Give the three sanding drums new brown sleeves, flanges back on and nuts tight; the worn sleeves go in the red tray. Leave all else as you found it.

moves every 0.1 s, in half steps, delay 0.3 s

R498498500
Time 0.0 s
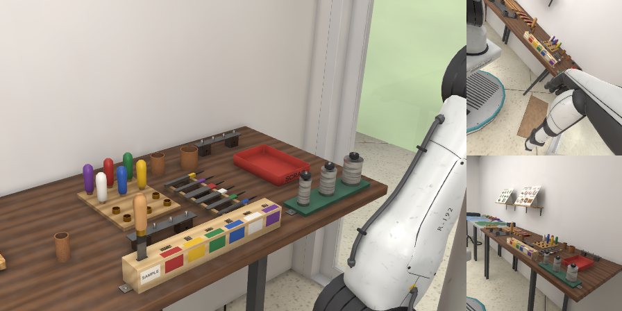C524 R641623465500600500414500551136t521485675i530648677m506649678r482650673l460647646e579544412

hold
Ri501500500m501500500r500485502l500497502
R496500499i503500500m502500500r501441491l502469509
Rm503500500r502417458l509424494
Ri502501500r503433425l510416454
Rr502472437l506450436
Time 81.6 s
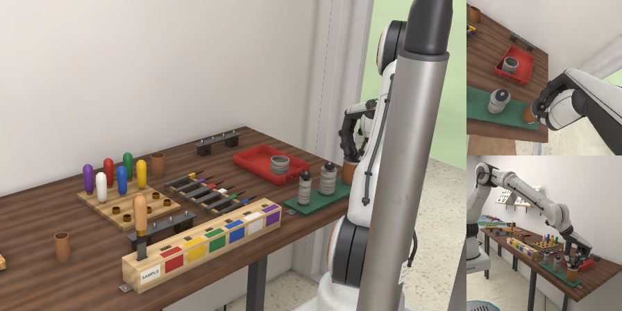C524 R591650603498600505454495589019t521546676i534588677m509585678r486557589l470557580e575550484

R497498496502524502500t505545480r499501496l500501497
R497496496502538502500
R499498496502546500500t508545480r500502498l500501498
R499496496502542500500
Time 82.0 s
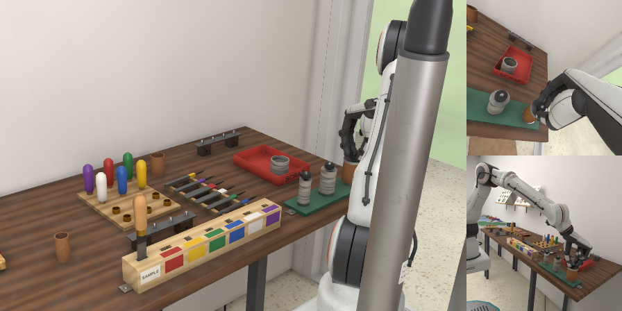C524 R591650603498600504458495591018t521546677i534586677m510585678r486558584l470558575e575550483

R499496496502534500500t514545480i496484494m497477489r500502498
R501496496502520500500
Rt518544480r499502499
hold
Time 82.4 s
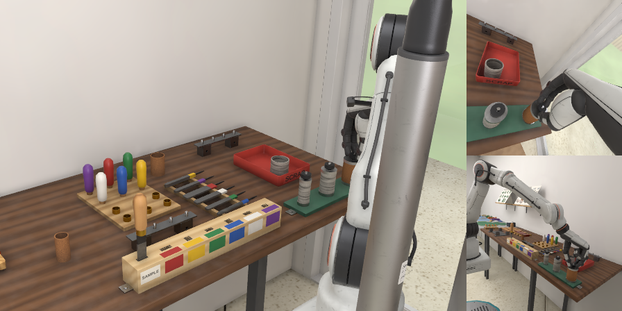C524 R591650603499600505486495599017t514547676i534584677m511585678r486559581l469559573e570546478

hold
Rt518544481i497482494
Ri496478492m499484492
R494496499
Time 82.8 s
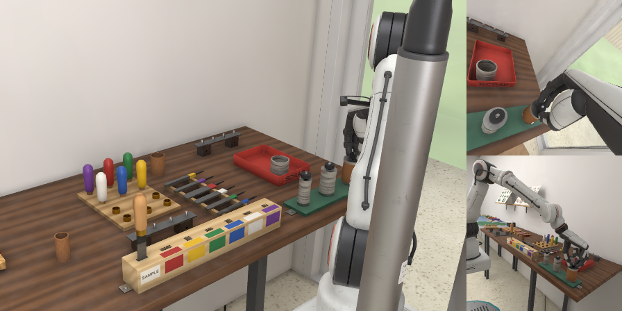C524 R591650603500600505494495600016t514547675i534585677m510585678r485561580l469559572e569546477

hold
Rt512533487i496483494m499489494
R492496499502500502500t504511497i499494498m499496498
Rt500499500i500501500m500501500
R493496497i500502500
R493496497502498502500t501499500i500503500m501502500
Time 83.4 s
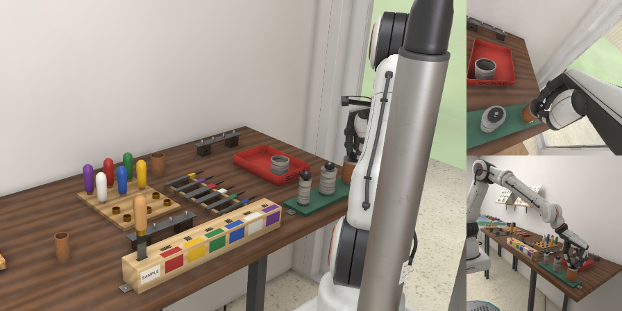C524 R592650603501600505494495600013t517549676i535588678m509579676r485561580l469559572e569546477

R492496501502486502500t501498500i500502500m501502500
R491496506500472502500t501493500i500505500m500508500r500499502l500499502
R489496506500464502500t503488500i499510500m500516500r500500505l500500504
R491498506500462500500t505487500m500518500r500499506l500499505
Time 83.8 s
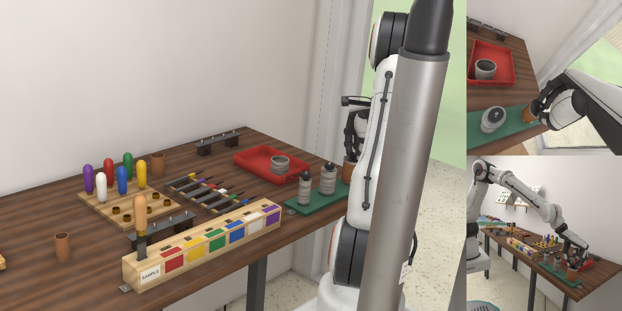C524 R592650603500600506493494600018t517547676i535590678m509581677r485561580l469559572e569546477

R495498507500462500500i499504500m500509501r500499504l501497508
R493498507500466502500t502499500i499499500m500501501r501496506l502497505
R481498507500480502500t500503501r500498507l501498504
R467498507r500498505l501500503
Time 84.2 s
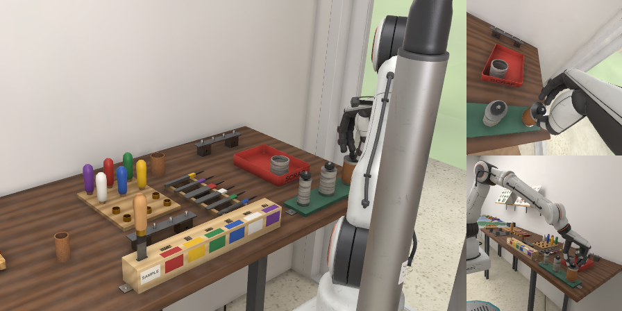C524 R589649605499600506469494595042t520535676i534599678m509597677r485560584l468559576e572548481

R461498521t501505500r500500503
R465500532t501509499l501500502
R470502515t500511499
R475500486t497513498
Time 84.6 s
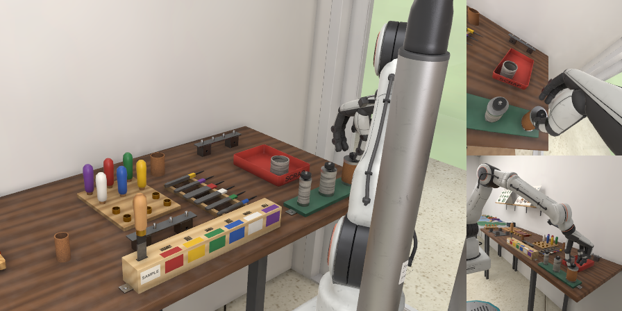C524 R586649606498600505454494589049t520528677i533599678m509599678r486557592l469556583e574551485

R501498457t499506499
R526498451t500501500
R530498483t500497500
R516498524t500496500
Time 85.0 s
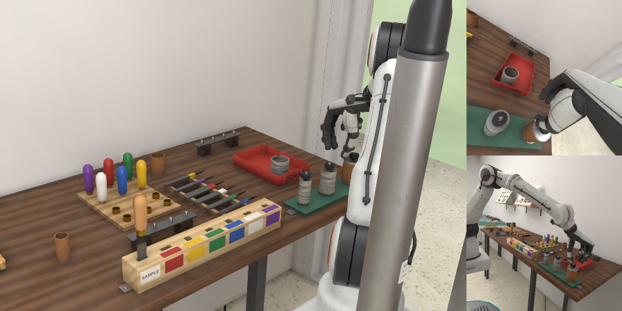C524 R579649609498600505454495589040t521537676i533598678m509598678r486557593l470556585e572551486

R497500543t500497500
R480500538
R472500515
R475500486t496508499
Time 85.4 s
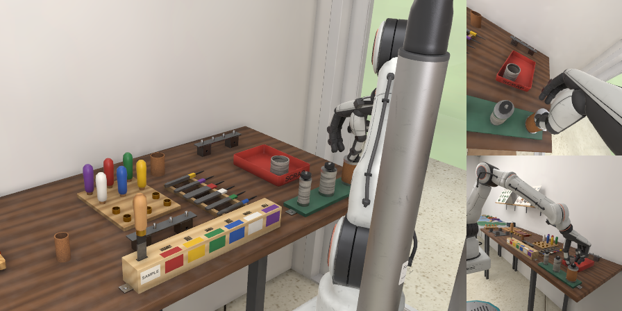C524 R584649606497600506455494589041t521536676i533598678m509598678r486557593l470556585e573550484

R501498457t498504500
R530498446
R555498467t500499500
R562500492t501498500
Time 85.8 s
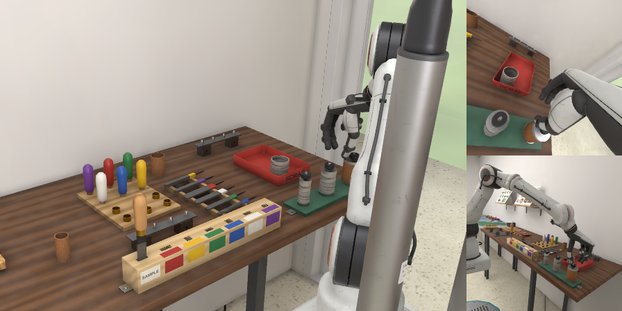C524 R579650609498600505455495589042t521535676i533598678m509598678r486557593l470556585e572551486

R539502504
R512500500
R500498498
hold
